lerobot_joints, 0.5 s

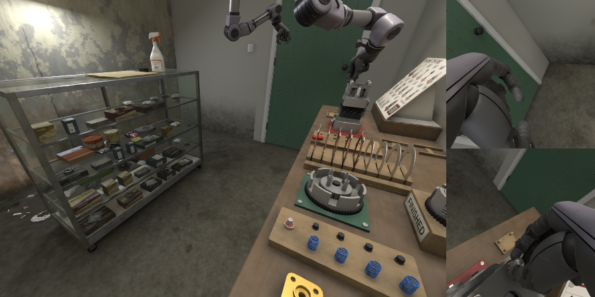R joints -3 25 94 58 -74 -66, 402 -322 1031, 0 0 -100, 45 89 1, 5, tips 15 37 124, 21 58 125, 5 55 125, -11 40 59, -27 38 54. L joints -5 14 126 10 -83 8, 431 315 1196, 0 0 -100, -100 0 0, 13, tips 15 -27 109, 23 -66 110, 5 -43 74, -11 -40 66, -27 -37 59. Torso joints 772. Base. Camera -475 -995 1143, 30 84 -46, 94 -33 1
{"right_j1.pos": -2.7, "right_j2.pos": 24.9, "right_j3.pos": 94.3, "right_j4.pos": 58.5, "right_j5.pos": -74.2, "right_j6.pos": -65.9, "right_grip.pos": 6, "right_thumb_x.pos": 14.6, "right_thumb_y.pos": 36.6, "right_thumb_z.pos": 123.8, "right_index_x.pos": 21.5, "right_index_y.pos": 58.5, "right_index_z.pos": 125.0, "right_middle_x.pos": 5.0, "right_middle_y.pos": 55.3, "right_middle_z.pos": 125.2, "right_ring_x.pos": -11.5, "right_ring_y.pos": 40.1, "right_ring_z.pos": 59.0, "right_little_x.pos": -27.2, "right_little_y.pos": 37.9, "right_little_z.pos": 54.1, "left_j1.pos": -5.4, "left_j2.pos": 14.1, "left_j3.pos": 126.1, "left_j4.pos": 10.4, "left_j5.pos": -83.1, "left_j6.pos": 8.5, "left_grip.pos": 14, "left_thumb_x.pos": 15.3, "left_thumb_y.pos": -26.8, "left_thumb_z.pos": 108.6, "left_index_x.pos": 22.7, "left_index_y.pos": -66.4, "left_index_z.pos": 109.7, "left_middle_x.pos": 5.0, "left_middle_y.pos": -43.1, "left_middle_z.pos": 73.8, "left_ring_x.pos": -11.3, "left_ring_y.pos": -40.0, "left_ring_z.pos": 65.7, "left_little_x.pos": -27.0, "left_little_y.pos": -37.5, "left_little_z.pos": 59.3, "t1.pos": 772.2, "forward.pos": 0.0, "left.pos": 0.0, "turn_left.pos": 0.0}

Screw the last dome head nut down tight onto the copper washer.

{"right_j1.pos": -6.2, "right_j2.pos": 24.1, "right_j3.pos": 98.0, "right_j4.pos": 53.0, "right_j5.pos": -67.5, "right_j6.pos": -54.0, "right_grip.pos": 0, "right_thumb_x.pos": 18.1, "right_thumb_y.pos": 63.1, "right_thumb_z.pos": 111.6, "right_index_x.pos": 20.5, "right_index_y.pos": 44.7, "right_index_z.pos": 119.2, "right_middle_x.pos": 5.0, "right_middle_y.pos": 41.4, "right_middle_z.pos": 118.1, "right_ring_x.pos": -11.5, "right_ring_y.pos": 41.8, "right_ring_z.pos": 56.2, "right_little_x.pos": -27.3, "right_little_y.pos": 39.1, "right_little_z.pos": 51.7, "left_j1.pos": -5.4, "left_j2.pos": 14.0, "left_j3.pos": 126.1, "left_j4.pos": 10.4, "left_j5.pos": -83.1, "left_j6.pos": 8.5, "left_grip.pos": 14, "left_thumb_x.pos": 15.5, "left_thumb_y.pos": -27.2, "left_thumb_z.pos": 108.1, "left_index_x.pos": 22.9, "left_index_y.pos": -66.4, "left_index_z.pos": 109.7, "left_middle_x.pos": 5.0, "left_middle_y.pos": -43.3, "left_middle_z.pos": 73.6, "left_ring_x.pos": -11.5, "left_ring_y.pos": -40.1, "left_ring_z.pos": 65.4, "left_little_x.pos": -27.1, "left_little_y.pos": -37.8, "left_little_z.pos": 58.9, "t1.pos": 772.2, "forward.pos": 0.0, "left.pos": 0.0, "turn_left.pos": 0.0}
